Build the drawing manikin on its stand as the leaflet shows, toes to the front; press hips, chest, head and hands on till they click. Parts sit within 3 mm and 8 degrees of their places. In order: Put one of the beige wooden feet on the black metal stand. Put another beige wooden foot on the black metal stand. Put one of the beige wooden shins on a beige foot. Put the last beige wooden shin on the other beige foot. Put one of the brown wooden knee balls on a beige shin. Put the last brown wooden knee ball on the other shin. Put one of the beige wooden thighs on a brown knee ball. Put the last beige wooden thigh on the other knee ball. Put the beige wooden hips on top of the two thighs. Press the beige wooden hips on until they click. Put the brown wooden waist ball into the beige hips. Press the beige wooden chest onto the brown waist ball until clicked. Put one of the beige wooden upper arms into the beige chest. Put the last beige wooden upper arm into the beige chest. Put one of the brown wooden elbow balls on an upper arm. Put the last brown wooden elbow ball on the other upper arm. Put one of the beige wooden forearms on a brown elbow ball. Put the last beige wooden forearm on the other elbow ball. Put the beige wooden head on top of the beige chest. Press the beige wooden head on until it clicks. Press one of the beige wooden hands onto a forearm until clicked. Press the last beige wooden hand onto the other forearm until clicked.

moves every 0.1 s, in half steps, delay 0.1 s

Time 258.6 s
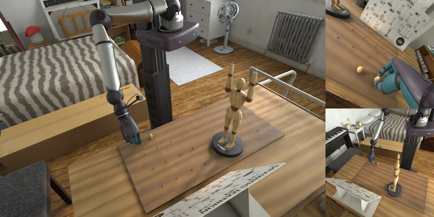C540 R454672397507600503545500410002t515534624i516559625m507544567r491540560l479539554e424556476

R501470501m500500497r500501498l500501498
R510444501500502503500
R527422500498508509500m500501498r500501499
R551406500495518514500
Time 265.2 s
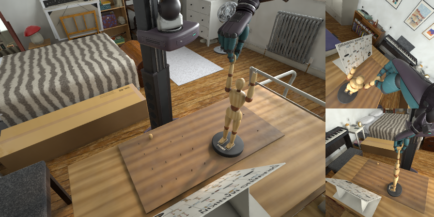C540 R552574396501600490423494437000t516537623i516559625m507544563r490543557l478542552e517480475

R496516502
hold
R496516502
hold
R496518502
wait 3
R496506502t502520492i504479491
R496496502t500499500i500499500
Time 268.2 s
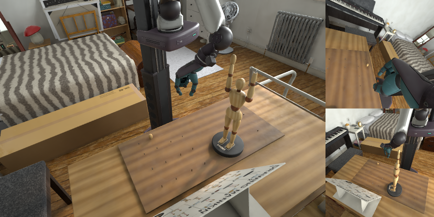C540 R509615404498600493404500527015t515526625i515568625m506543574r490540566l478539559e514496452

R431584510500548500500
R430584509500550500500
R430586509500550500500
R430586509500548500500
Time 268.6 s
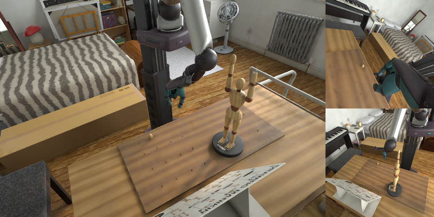C540 R496632405496600494418500557015t515526625i515568625m506543574r490540566l478539559e510507442

R431586510500548500500e440576453
R431586510500548500500e420580457
R431586510500548500500e406584464
R430586509499548499500e399588471
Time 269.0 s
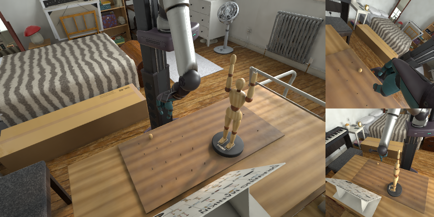C540 R486644406494600496434499575015t515526625i515568625m506543574r490540566l478539559e498521435

R435582506499540499500e414586479
R445576501499532499500
R460560499500520500500
R473542497
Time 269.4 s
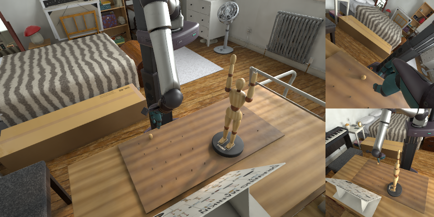C540 R476658407494600497452500588015t515526625i515568625m506543574r490540566l478539559e486534431

R484524499
hold
hold
hold
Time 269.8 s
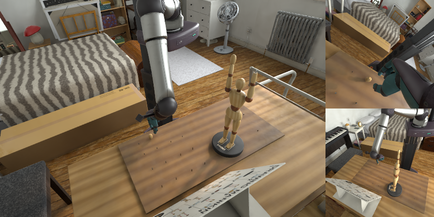C540 R473663406494600497455500589015t515526625i515568625m506543574r490540566l478539559e485537431

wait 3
R503498503
hold
hold
R502498504
hold
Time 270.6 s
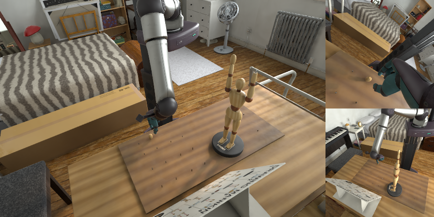C540 R474663406494600497455500589015t515526625i515568625m506543574r490540566l478539559e485537431

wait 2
R494510500
R489522498
R483536495
R478542494
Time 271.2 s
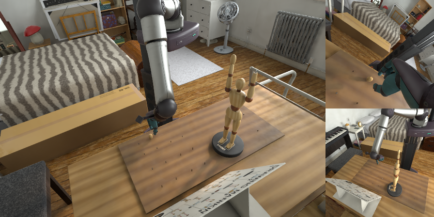C540 R472666406494600497455500589015t515526625i515568625m506543574r490540566l478539559e485540430

R480540492
R483532495
R489518498
hold
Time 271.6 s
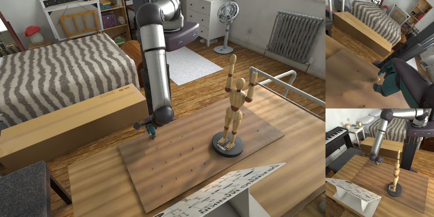C540 R469672404494600498455499589015t515526625i515568625m506543574r490540566l478539559e484547429

hold
hold
Rt500506500i500495500
hold
Rt499506500i500494500
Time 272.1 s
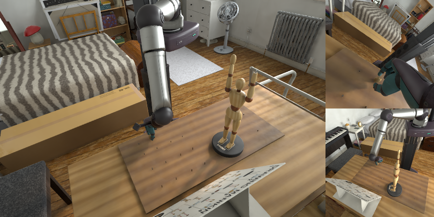C540 R469672404494600497455500589009t515530625i515565626m506543574r490540566l478539559e484547429

Rt500506500i501494500
Rt500506500i501494500
Rt500506500i501494500
Rt500505498i500495498
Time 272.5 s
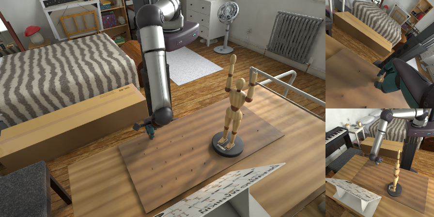C540 R469672404494600497455500589003t515534626i516560626m506543574r490540566l478539559e484547429

Rt501509496i501491496m500500498r500500498l501500498
Rt501513495i502488495m500500497r500500497
Ri502489496m500500497l501501497
Rt501512496m500500497r500500497
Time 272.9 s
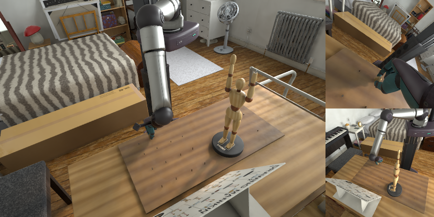C540 R469672404494600497455500589002t515535624i516559625m507544571r490540563l479539557e484547429

Rm500500497r500500497l501500498
Rm500500497r500500497l500500498
hold
Rm500500497r500500497l500500498
R500488503
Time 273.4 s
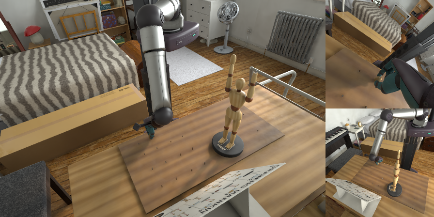C540 R469672404494600497455500589001t515535624i516559625m507544568r490540560l479540554e484547429

R500468503m500500497r500501498l500501498
R508440500497494500500
R525412496499484499500m500501497r499501499l500501499
R546396491500472500500
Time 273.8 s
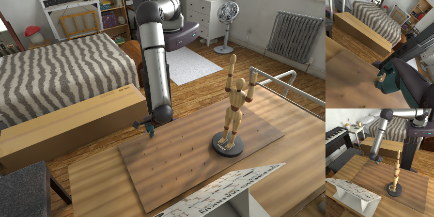C540 R470666404494600496453500588002t515535624i516559625m507544565r490541558l479541552e484539431

R563388487500462500500r500501499l500501499e549402517
R574388484500456500500e561402523
R581388482500454500500e559406527
R581390482500452500500r499501499
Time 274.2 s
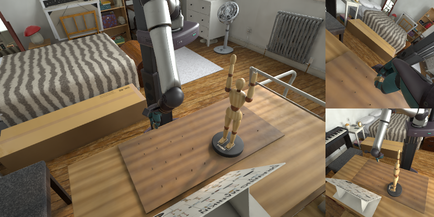C540 R480648401495600495435501576002t515535624i516559625m507545563r490542557l478542551e493522434

R581392482500450500500
R581392482501450501500
R584392482501450501500
R585392480500450500500
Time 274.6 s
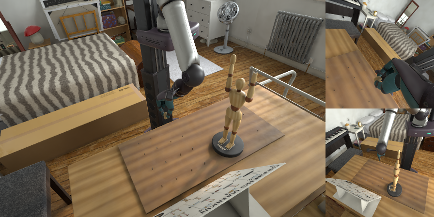C540 R494630398496600494416500555002t515535624i516559625m507545563r490543556l478542551e500509441

R585394480500450500500
R587396482500452500500
R588398480499452501500
R590400479499452501500
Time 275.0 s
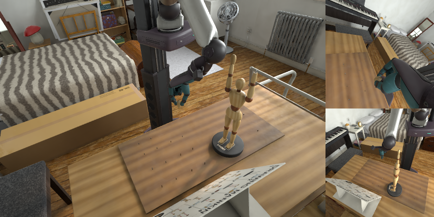C540 R509612394498600493404500529002t515535624i516559625m507545563r490543556l478542551e506499448

R591402477500450500500
R594404477500450500500
R597406477500450500500
R599408477500450500500
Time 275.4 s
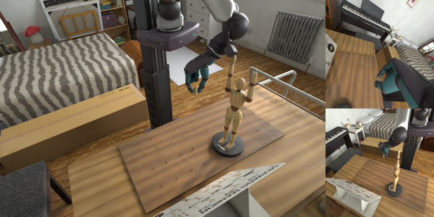C540 R524596390500600493400500500002t515535624i516559625m507545563r490543556l478542551e510493455

R601412475500450500500
R602414474499450499500
R602416474499450499500
R604416475499452499500
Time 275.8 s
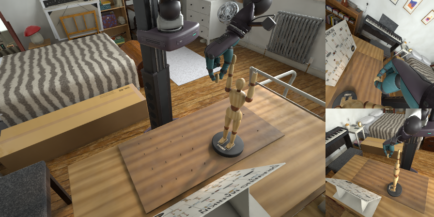C540 R542581386502600493404500471002t515535624i516559625m507545563r490543556l478542551e513490458

R604418475500452500500
R597432477500454500500
R584452479500460500500
R560480484499470499500
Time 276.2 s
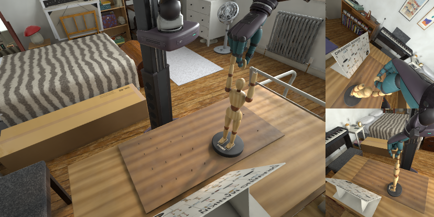C540 R559569381503600495416500447002t515535624i516559625m507545563r490543556l478542551e517490459

R534504493
R513516498
hold
Rt502511497
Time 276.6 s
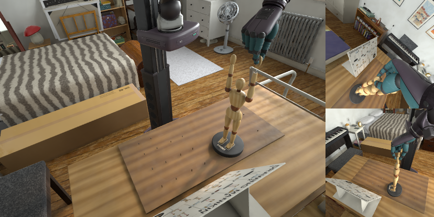C540 R565569380504600494421500438002t515535624i516559625m507545563r490543556l478542551e519491458

hold
hold
hold
hold
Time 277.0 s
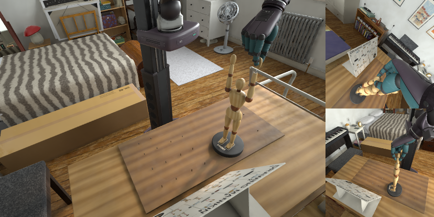C540 R565569380505600494421500438002t516535624i516559625m507545563r490543556l478542551e519492458

R496500502
R494500500
hold
hold
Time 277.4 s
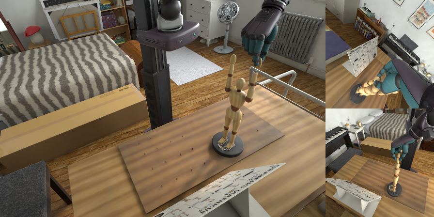C540 R565569380505600494421500438002t516535624i516559625m507545563r490543556l478542551e518492458

hold
hold
R499500501499498501500
R500504500497496506500
R500506500496496507500
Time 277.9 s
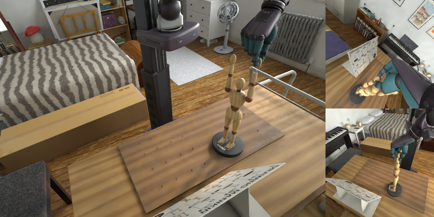C540 R565570379504600494422499438002t516535624i516559625m507545563r490543556l478542551e519492458

R501510501
R500512500
R499514501
R499512501
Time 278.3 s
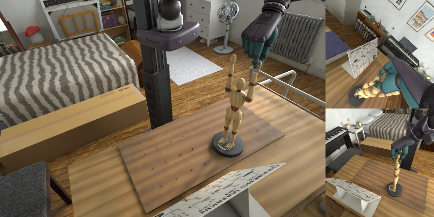C540 R565572379501600493423496437002t516535624i516559625m507545563r490543556l478542551e520492457

hold
hold
hold
R499504501
R499508501
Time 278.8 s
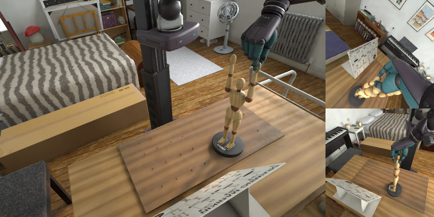C540 R565573379501600493423496437002t516535624i516559625m507545563r490543556l478542551e520493457

hold
hold
hold
R499508501t501521492i503480492m500500501r500500501l500500501
R499512501t503534483i506468483
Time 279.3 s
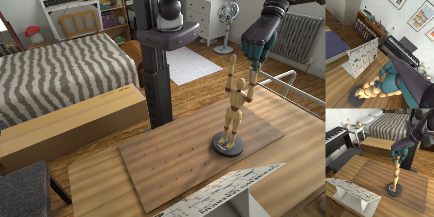C540 R565573379501600492423496437002t516535624i516559625m507545563r490542556l478542551e520493457

R497514503t505539479i508463478
R497516503r500501499l501500500
R496516502m500500499
R497518500t505537480
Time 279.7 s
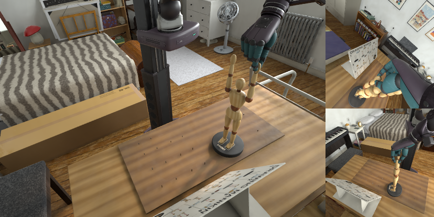C540 R565574379501600492423496437000t515537624i516559625m507545563r490543556l478542552e520493456

Rl500500499
R497518500
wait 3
R497520500
hold
